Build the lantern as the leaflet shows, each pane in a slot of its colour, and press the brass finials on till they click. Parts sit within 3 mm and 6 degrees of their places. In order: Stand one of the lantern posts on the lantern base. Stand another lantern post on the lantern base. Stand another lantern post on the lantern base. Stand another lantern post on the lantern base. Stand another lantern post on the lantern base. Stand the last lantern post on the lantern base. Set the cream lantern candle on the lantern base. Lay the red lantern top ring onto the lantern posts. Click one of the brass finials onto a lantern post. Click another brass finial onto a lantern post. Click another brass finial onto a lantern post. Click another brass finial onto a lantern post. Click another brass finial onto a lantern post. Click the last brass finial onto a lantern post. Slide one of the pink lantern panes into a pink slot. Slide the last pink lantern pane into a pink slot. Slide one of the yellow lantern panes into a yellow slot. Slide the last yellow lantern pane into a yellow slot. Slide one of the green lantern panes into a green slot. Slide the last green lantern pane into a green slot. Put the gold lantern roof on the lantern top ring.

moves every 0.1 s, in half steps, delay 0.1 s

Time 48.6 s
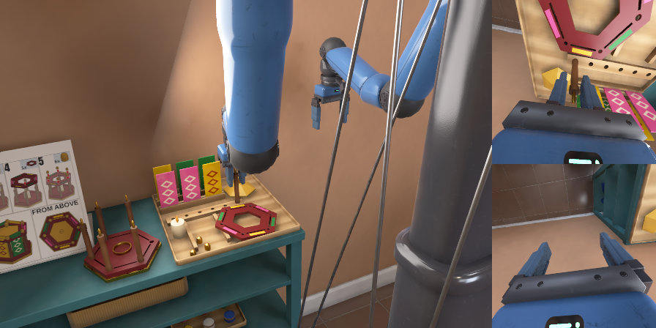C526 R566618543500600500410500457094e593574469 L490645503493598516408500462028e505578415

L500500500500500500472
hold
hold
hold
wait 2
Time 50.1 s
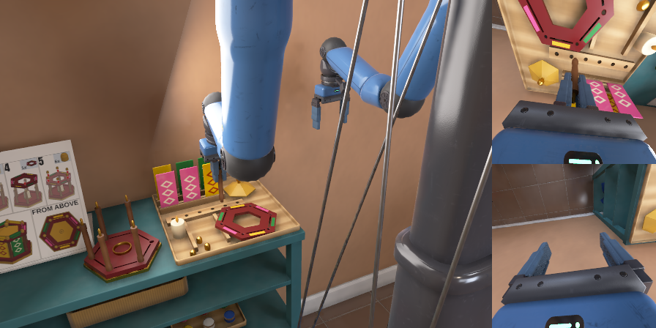C526 R566618543500600500410500457094e593574469 L476637496493598516407500462014e502579410

L408482441
L415484433
R502500499 L420484426
L426484421
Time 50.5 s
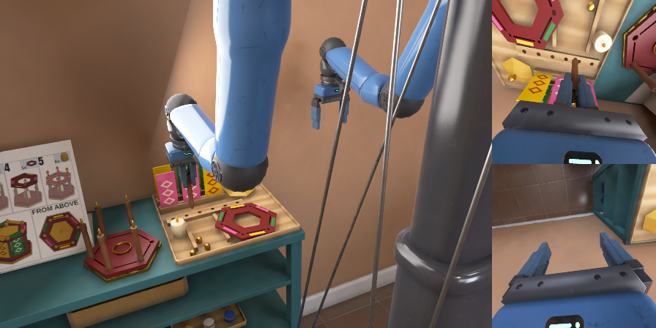C526 R566618543500600500410500457094e593574469 L456634482494598516407500462014e499581404

L430486417
L432492416
L437502420
L454516437
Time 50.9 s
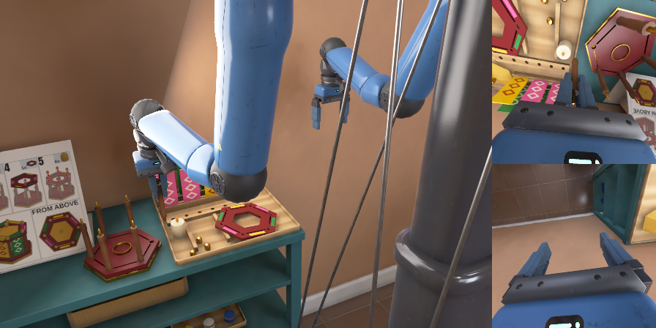C526 R566618543500600500410500457094e593574469 L441631464493598517407500462014e499582397

L470528457
L482530478
L492526491
L499516498
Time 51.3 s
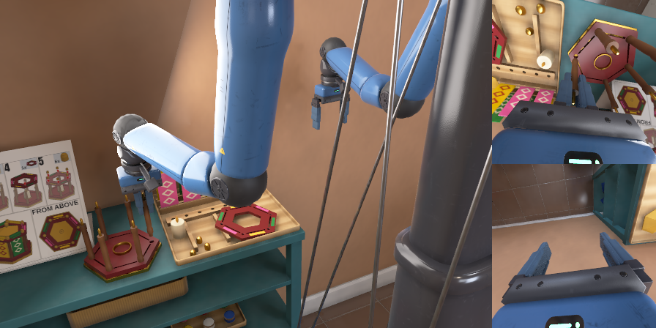C526 R566618543500600500410500457094e593574469 L435637456493598516407500462014e499582394

L500508500
L500504500
hold
hold
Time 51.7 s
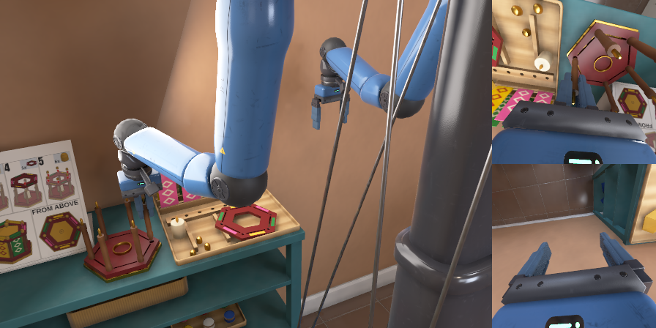C526 R566618543500600500410500457094e593574469 L434639456493598516408500462014e499582394

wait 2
L500504500
L501508502
L501512502
L500516500
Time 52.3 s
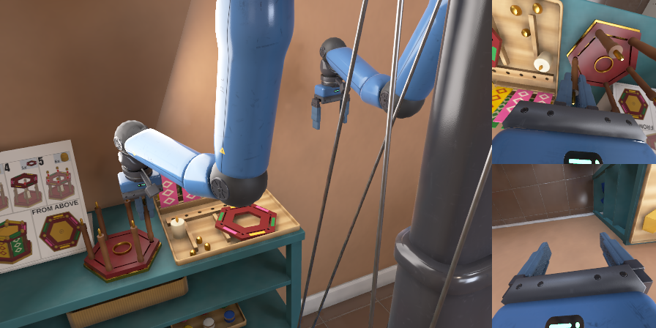C526 R566618543500600500410500457094e593574469 L435640456493598516408500462014e499582394

L499516498
L502514499
hold
hold
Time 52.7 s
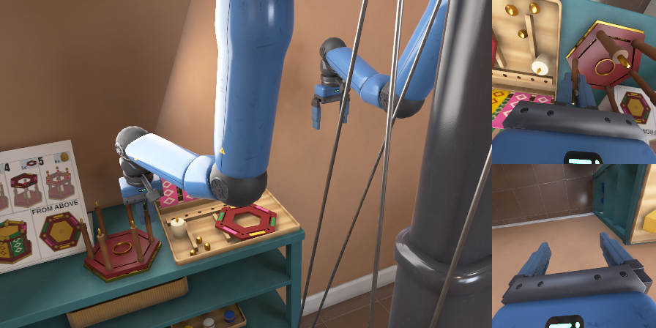C526 R566618543500600500410500457094e593574469 L435644456493598516408500462014e499582394

L500500500
hold
L500500500500500500514
hold
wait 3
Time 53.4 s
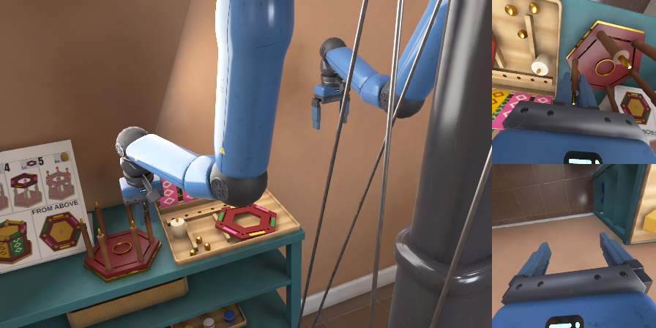C526 R566618543500600500410500457094e593574469 L435644456493598516408500462023e499582394

hold
L500496500
L500484500
L500468500
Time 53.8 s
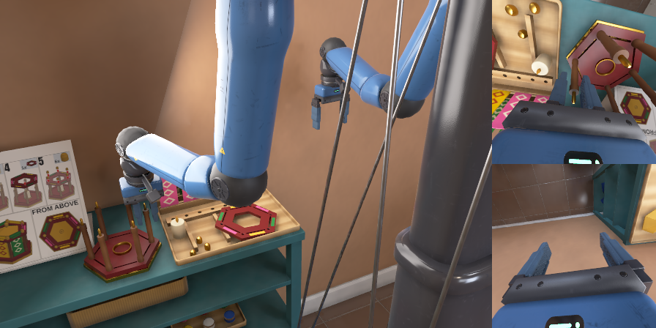C526 R566618543500600500410500457094e593574469 L435643456493598516408500462028e499582394

L501442502
L501424507499500498530
L504434520
L508462532496500498500
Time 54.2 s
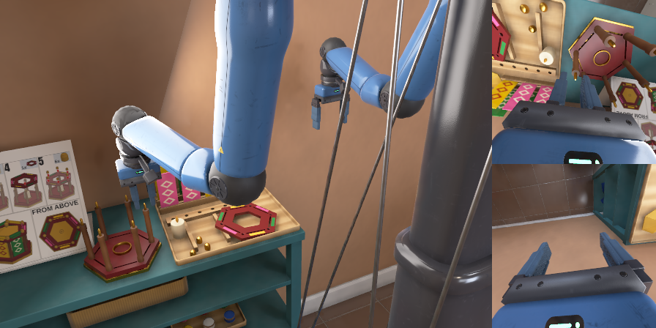C526 R566618543500600500410500457094e593574469 L435630457493599516408500462028e498582394

L517504546495500497500
L527538553495500497500
L545552536493500498500
L557552516493500498500
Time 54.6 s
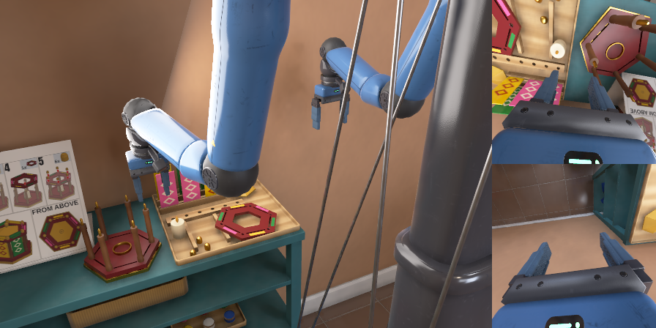C526 R566618543500600500410500457094e593574469 L439633467495599512408500462058e495581400

L552544504496500498500
L538532500499500498500
L523524497499500498500
L512520498
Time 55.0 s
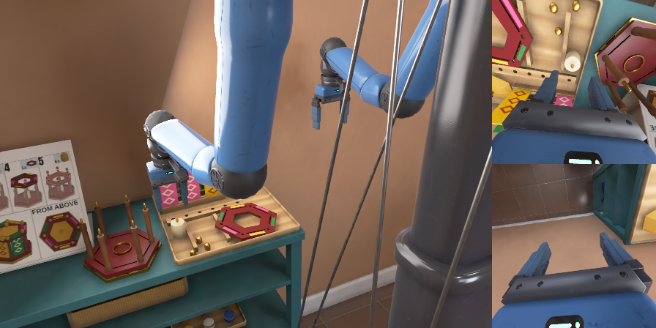C526 R566618543500600500410500457094e593574469 L450642468496600508408500462058e498581399

L503514500
L500508500
hold
hold
